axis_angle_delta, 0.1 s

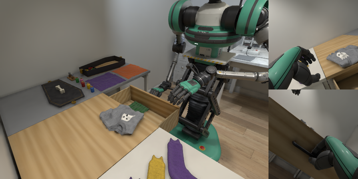R 275 -221 658, 76 8 -64, 64 7 77, 0, tips 15 39 123, 18 47 123, 5 47 122, -12 46 119, -28 50 109. L 477 69 902, 48 -33 -81, -86 -1 -50, 40, tips 15 -19 124, 21 -74 125, 4 -75 125, -12 -75 122, -27 -77 110. Base. Camera 1037 406 1330, -58 -64 -50, -72 69 -5

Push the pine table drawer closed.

right position: 2.9 0.1 0.6; rotation: 0.31 -0.95 -0.04 1.2; thumb: 0.4 3.1 -1.6; index: 0.1 -1.3 -0.6; middle: 0.0 -0.3 -0.1; ring: -0.1 0.0 0.0; little: 0.1 -0.2 -0.1
left position: 0.1 0.1 0.0; gripper: 4.0; thumb: 0.0 0.0 0.0; index: 0.0 0.0 0.0; middle: 0.0 0.0 0.0; ring: 0.0 0.0 0.0; little: 0.0 0.0 0.0
